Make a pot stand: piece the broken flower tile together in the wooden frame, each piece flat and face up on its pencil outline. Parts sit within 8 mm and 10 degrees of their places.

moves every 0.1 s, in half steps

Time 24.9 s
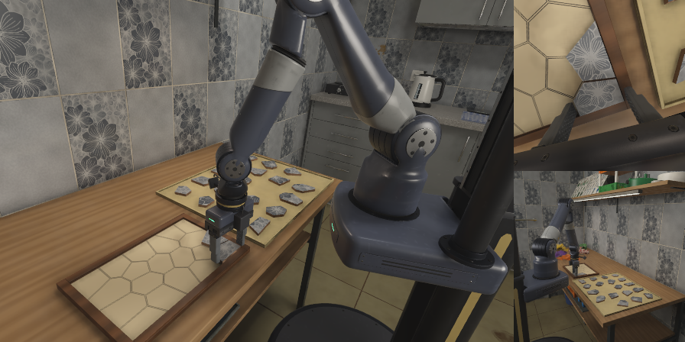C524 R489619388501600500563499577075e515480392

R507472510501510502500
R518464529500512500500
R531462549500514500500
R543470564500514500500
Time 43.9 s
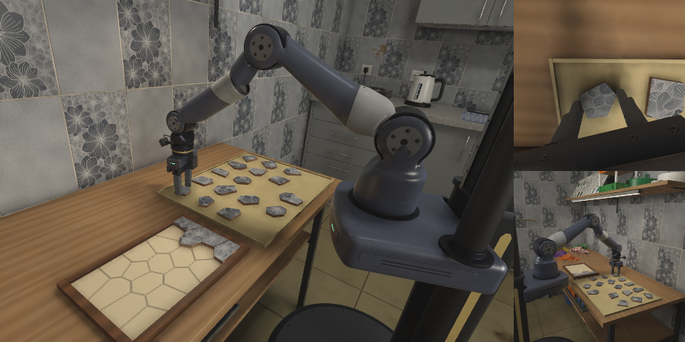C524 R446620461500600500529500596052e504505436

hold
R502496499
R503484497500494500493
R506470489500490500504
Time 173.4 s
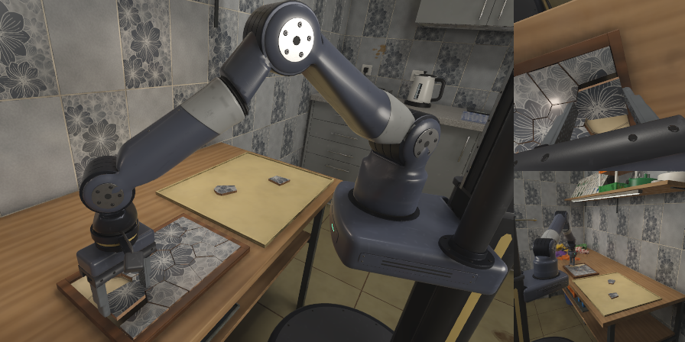C524 R446615348501600501443501417070e505501372

hold
hold
R503496503
R504496505
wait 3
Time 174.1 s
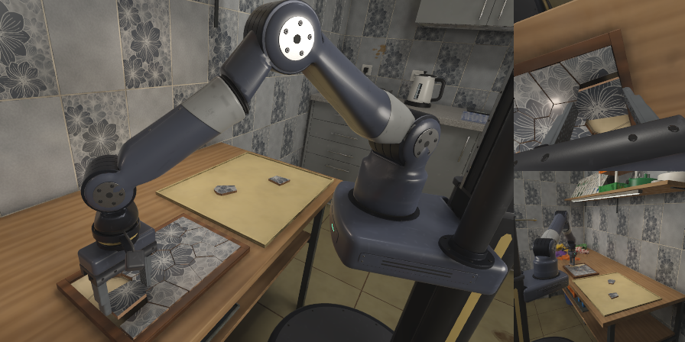C524 R446615348501600501443501418070e506501372

R501504502
R501510502
R500514500
R502512499
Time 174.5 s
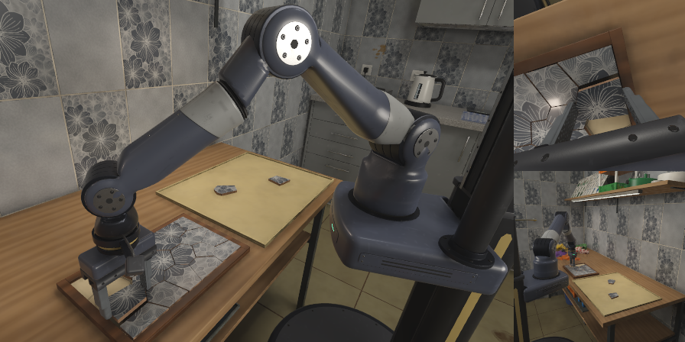C524 R446618348501600501443501418070e505502372

R504508498
R504502498
R504498498
hold
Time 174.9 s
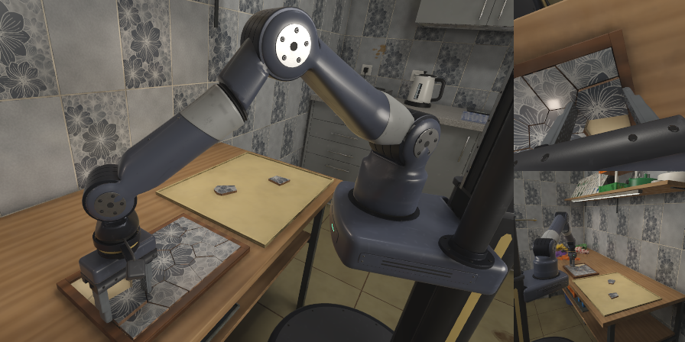C524 R446618347501600501443501418070e505503371

hold
hold
R501498502500500500510
R501498502500500500507
hold
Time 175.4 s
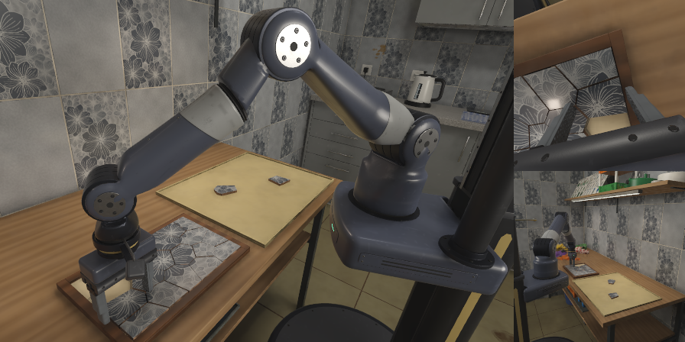C524 R446618347501600501443501418077e505503371

R503498501
R503492503500504500500
R503478507500508500500
R507468525498510501500
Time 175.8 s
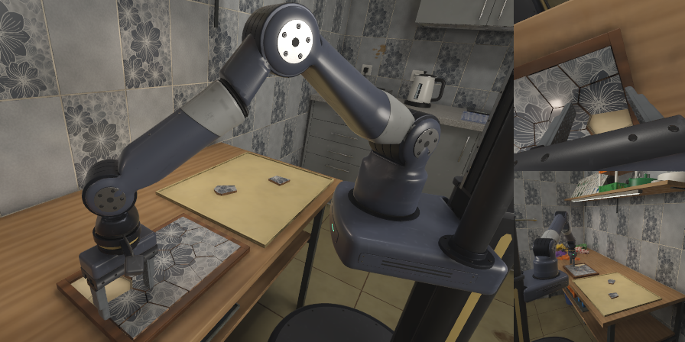C524 R447616349501600501440501420077e505502372

R515462548498512501500
R522466571500514500508
R526474589500514500500
R530482603500514500500
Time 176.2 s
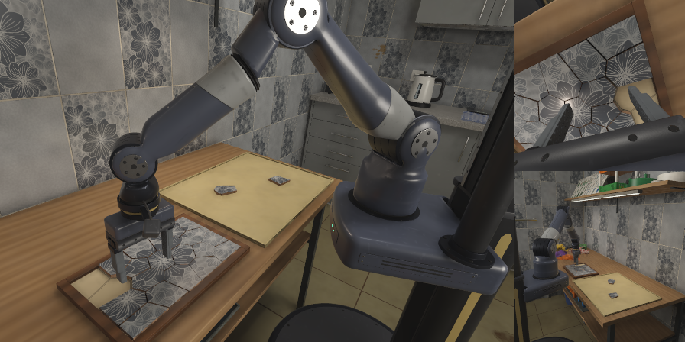C524 R451609365501600500433500426085e508492380

R531488607500514500500
R531494607500514500500
R531496605502514499500
R531498605502514499500
